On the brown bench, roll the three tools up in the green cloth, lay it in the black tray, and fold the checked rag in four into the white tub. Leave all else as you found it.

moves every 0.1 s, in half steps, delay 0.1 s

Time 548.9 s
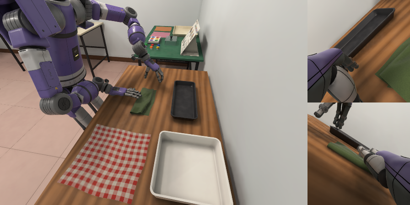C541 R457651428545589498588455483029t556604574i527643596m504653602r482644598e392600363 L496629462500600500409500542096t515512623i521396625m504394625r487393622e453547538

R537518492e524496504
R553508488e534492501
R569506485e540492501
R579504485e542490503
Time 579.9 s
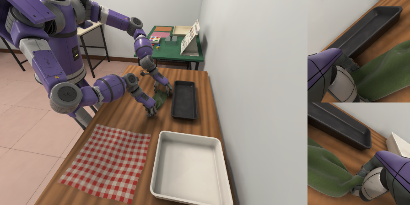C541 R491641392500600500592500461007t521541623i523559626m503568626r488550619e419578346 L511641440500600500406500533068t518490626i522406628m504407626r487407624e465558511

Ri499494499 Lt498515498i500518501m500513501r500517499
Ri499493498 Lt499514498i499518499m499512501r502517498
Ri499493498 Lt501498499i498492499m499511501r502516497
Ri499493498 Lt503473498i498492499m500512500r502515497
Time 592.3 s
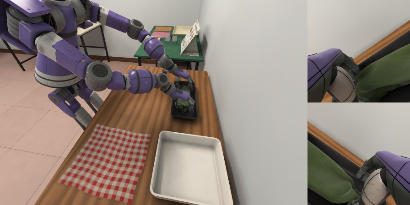C541 R541634398522598497596478484052t515513624i521580626m504580625r487580622e442570371 L550633448522597496404523515052t515487625i521420625m504420625r488420622e467558501

R472438495500500506500 L477436513502500506500
R450446493502500508500e483482438 L456448522503500510500e497456559
R431464490503500512500e474488435 L438464532501500512500e491462565
R423480490501500512500e468496443 L429480536501500512500e483474567
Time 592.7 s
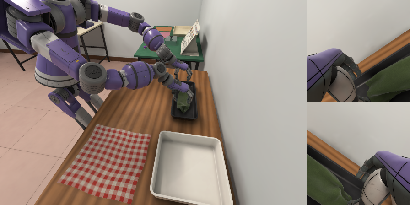C541 R535621398518598497597482484052t515513624i521580626m504580625r487581622e440566361 L544620451518598497403518516051t515486625i521420625m504420625r488420622e468549511

R418484489501500512500e464496446 L428484539501500512500e478478564
R434490493503500510500 L442488530501500510500e482482547
R457494495502500508500 L462492519502500508500
R478498496 L480498510
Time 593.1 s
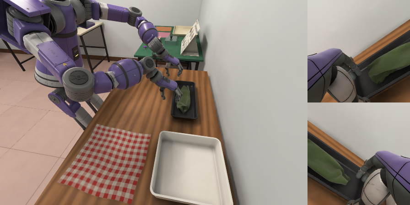C541 R519616395511599498598489484052t515513624i521580626m504580625r487581622e433566349 L529616458511599498402511516051t515486625i521420625m504420625r488420622e464544524

R493500498 L493500504
hold
hold
hold
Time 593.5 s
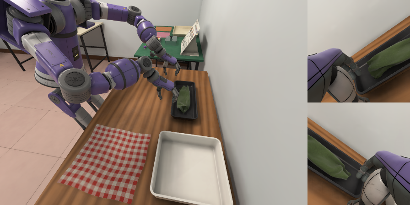C541 R516616395509600499598491484052t515513624i521580626m504580625r487581622e432565347 L526616459509600499402509516051t515486625i521420625m504420625r488420622e463544526

B500499500
B500496500
B500492500
B500488500
B501484500
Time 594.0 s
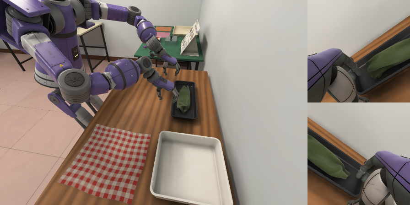C541 R515616394509600498598491484052t515513624i521580626m504580625r487581622e432565346 L526616458509600499402509516051t515486625i521420625m504420625r488420622e463544524

B501480500
B501477500
B501475501
B501472501
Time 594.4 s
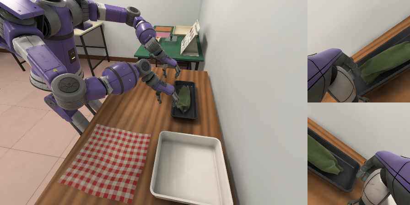C541 R515616386509600499598491484052t515513624i521580626m504580625r487581622e431565338 L525616451509600499402509516051t515486625i521420625m504420625r488420622e462544516

B501469500
B501466500
B501464500
B501464500
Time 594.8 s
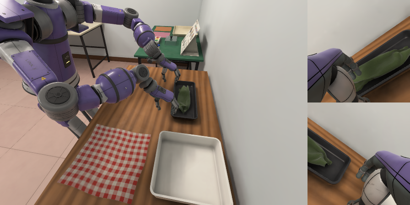C541 R513616374509600498598491484052t515513624i521580626m504580625r487581622e429565324 L524616438509600499402509516051t515486625i521420625m504420625r488420622e460544503

B502464501
B502462501
B501461500
B501463500
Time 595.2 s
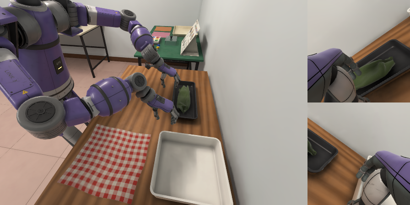C541 R511616356509600498598491484052t515513624i521580626m504580625r487581622e427565308 L521616421509600499402509515051t515486625i521420625m504420625r488420622e457544486

B501464501
B501465501
B501466500
B502468500
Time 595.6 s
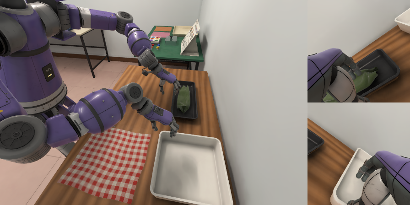C541 R508616340509600499598491484052t515513624i521580626m504580625r487581622e425565292 L519616404509600499402509515051t515486625i521420625m504420625r488420622e455544471

B502471500
B501473500
B500476500
B500479501
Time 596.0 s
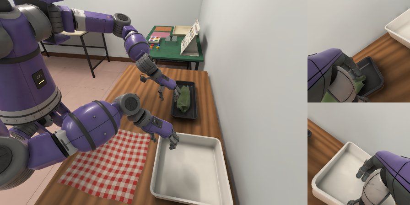C541 R507616327509600499598491484052t515513624i521580626m504580625r487581622e423565279 L517616391509600499402509515051t515486625i521420625m504420625r488420622e453544457

B501483500
B501486500
B501490500
B500494500
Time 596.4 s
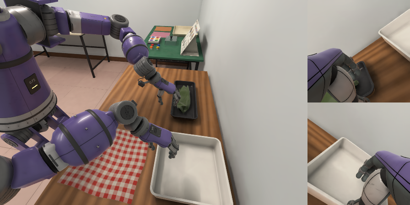C541 R506616319509600499598491484052t515513624i521580626m504580625r487581622e422565271 L516616383509600499402509515051t515486625i521420625m504420625r488420622e452544449

hold
hold
hold
hold
